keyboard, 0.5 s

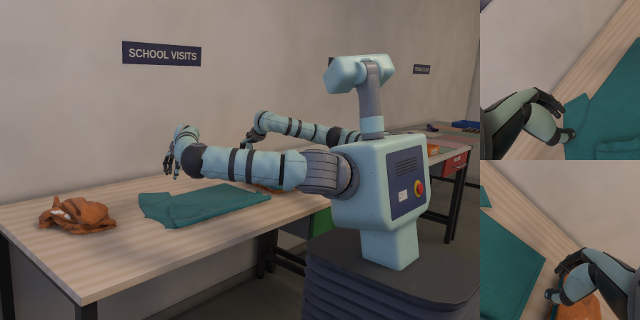R 45 394 1631, 0 100 0, -56 0 83, 30, tips 12 18 104, 17 60 105, 4 61 105. L -224 410 1419, -9 99 12, 60 15 -79, 30, tips 13 -18 105, 17 -61 105, 3 -61 105. Base. Camera 1336, 1 24 97, 100 -5 0

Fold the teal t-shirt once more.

R> d1 r1 s1 L> d1 r1 s1 x1 B 32 2 0.2
